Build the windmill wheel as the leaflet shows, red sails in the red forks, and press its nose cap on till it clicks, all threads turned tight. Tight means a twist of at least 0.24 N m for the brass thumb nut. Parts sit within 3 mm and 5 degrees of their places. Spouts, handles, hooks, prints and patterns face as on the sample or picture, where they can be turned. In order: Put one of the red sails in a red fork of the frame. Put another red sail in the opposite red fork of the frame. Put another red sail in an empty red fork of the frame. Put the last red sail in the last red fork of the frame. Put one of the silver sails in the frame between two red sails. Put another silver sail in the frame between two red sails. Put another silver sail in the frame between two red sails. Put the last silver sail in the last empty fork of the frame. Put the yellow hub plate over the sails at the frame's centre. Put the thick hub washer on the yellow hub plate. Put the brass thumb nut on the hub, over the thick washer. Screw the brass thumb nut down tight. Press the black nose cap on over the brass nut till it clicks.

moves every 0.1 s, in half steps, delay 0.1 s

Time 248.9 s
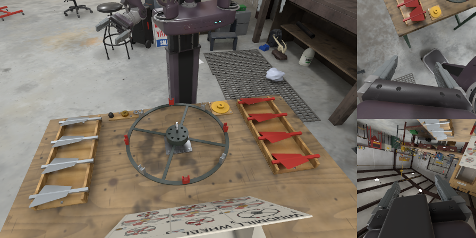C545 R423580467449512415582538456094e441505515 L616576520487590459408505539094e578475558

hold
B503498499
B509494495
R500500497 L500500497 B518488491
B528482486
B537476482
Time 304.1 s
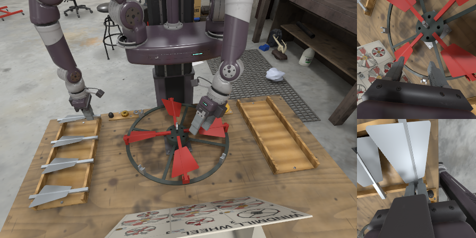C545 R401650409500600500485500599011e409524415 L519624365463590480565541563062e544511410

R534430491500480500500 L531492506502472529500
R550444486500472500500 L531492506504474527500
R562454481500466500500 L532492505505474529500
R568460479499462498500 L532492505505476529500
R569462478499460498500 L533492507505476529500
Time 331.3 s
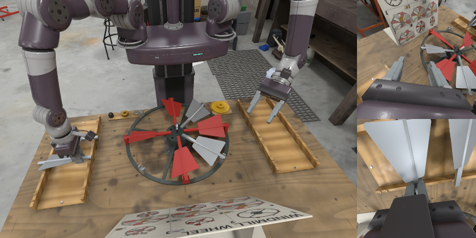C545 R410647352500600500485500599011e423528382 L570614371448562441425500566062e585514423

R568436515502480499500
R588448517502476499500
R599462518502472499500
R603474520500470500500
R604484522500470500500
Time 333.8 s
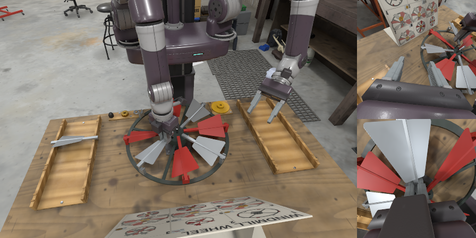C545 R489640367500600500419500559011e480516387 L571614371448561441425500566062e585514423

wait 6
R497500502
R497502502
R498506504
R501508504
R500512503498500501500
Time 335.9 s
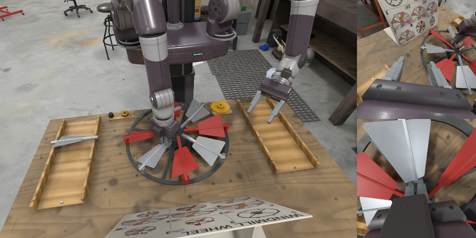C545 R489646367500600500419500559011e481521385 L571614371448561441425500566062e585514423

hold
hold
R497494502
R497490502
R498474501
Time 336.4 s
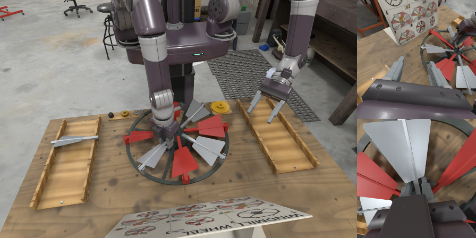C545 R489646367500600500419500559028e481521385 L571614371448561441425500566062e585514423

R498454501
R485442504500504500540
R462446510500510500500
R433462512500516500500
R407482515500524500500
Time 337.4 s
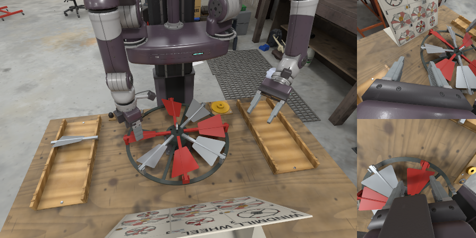C545 R457633372500600500440500580068e458508388 L571614371448561441425500566062e585514423

R385502520500530503500
R387506519501530502500
R387514519500530500500
R388522517498530501500
R388526520500530503500
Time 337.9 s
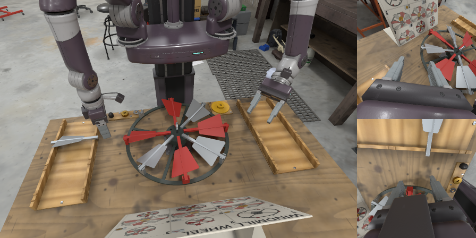C545 R428635377501600500464500593068e434509389 L571614371448561441425500566062e585514423

R395528520501528502500
R407528515500524500500
R432528511498518501500
R461526508500510503500
R484522505
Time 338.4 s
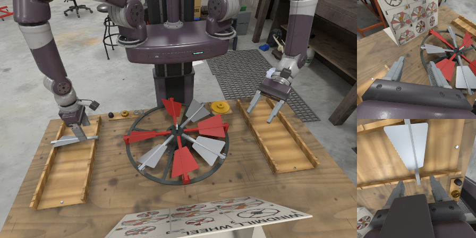C545 R406643380501600500484500599068e415516394 L570614371448561441425500566062e585514423

R496514501
R501508502
hold
hold
hold
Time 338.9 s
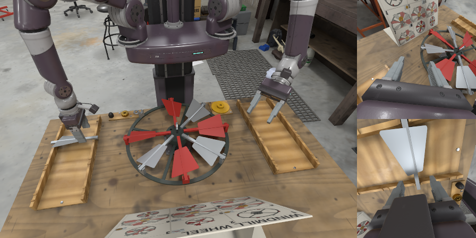C545 R405646381500600500485500599068e413520393 L571614371448561441425500566062e585514423

hold
hold
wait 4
R501504502500500500472
R501512502
R501524502
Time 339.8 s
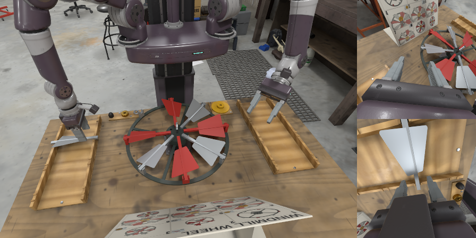C545 R405646381500600500485500599041e413520393 L571614371448561441425500566062e585514423

R498532501500502500486
R500532503
R500526503
R501518502
R500508500
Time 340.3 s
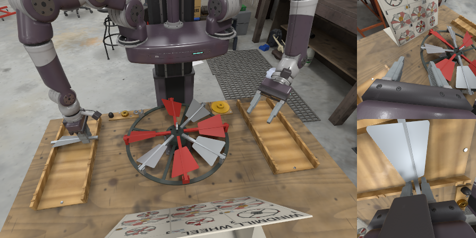C545 R405654381500600500486500599026e412527391 L570614371448562441425500566062e585514423

R501502502
hold
R500498503500500500474
hold
hold
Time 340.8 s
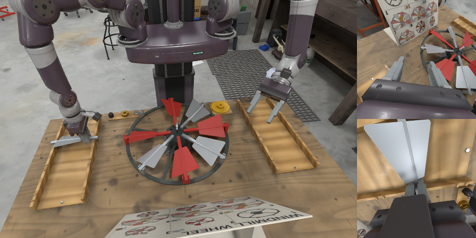C545 R405655380500600500486500599011e412529390 L571614371448561441425500566062e585514423

R501498502
hold
R501492502
R501480502
R501456502
R504434502
R521422507500506500500
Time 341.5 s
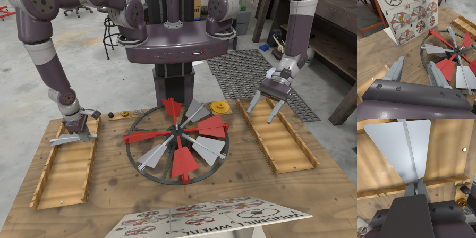C545 R405651380500600500486500599011e413525391 L570614371448562441425500566062e585514423

R543424509500512500500
R570436511500518500500
R590450513500524500500
R599464515500528500500
R602474516500528500500
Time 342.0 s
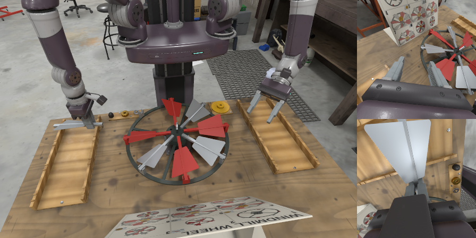C545 R418634382499600500498500600011e425508395 L571614371448562441425500566062e585514423

R605486516500528500500e584486502
R608496516500530500500e587496503
R612500518500530497500e588498491
R612500518499530498500e590498487
R610502520500530500500e592502500 Le503500498
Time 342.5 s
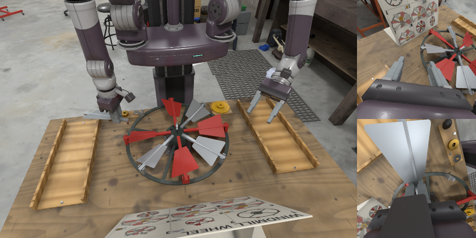C545 R442630385500600500521500598011e446504396 L571615371448562441425500566062e584514424

R609500518500532500500
R608496514502530499500
R607496512500528497500
R596502511500526497500
R577506510500522497500
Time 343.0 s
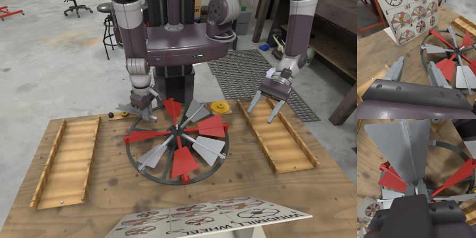C545 R473631390499600500549500587011e470504397 L571614371448562441425500566062e584514423

R552516504500514497500
R531526503500508500500
R514530502500504500500
R503530500
R498522501
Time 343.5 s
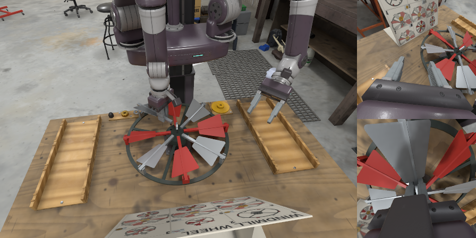C545 R485636391499600500559500581011e481509398 L571614371448561441425500566062e584514423

R497512502
hold
hold
hold
hold
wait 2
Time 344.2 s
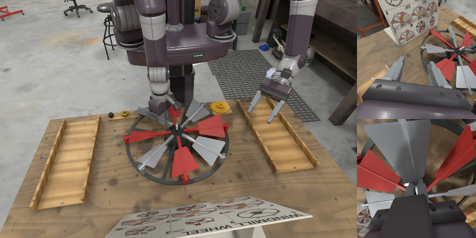C545 R485640391500600500559500581011e481513399 L571614371448561441425500566062e584514423

hold
R497500502
R495500504
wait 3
R497500502
R497502502
R497506502
R495510504
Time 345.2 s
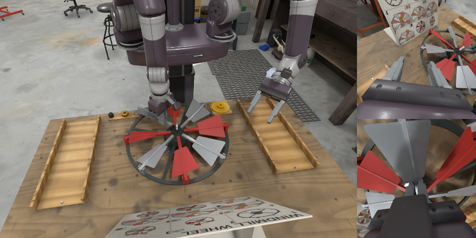C545 R485640391500600500559500581011e481513399 L571614371448561441425500566062e584514423

R497512502
R498514504
R498516504
R497516502
R497512502
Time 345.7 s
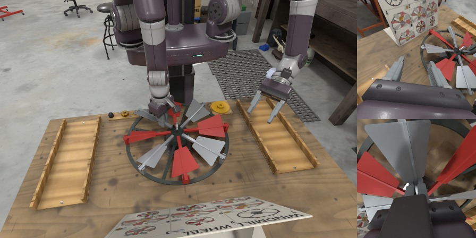C545 R485643391500600500559500581011e480517399 L571614371448561441425500566062e584514423

R497508502
R497504502
hold
hold
hold
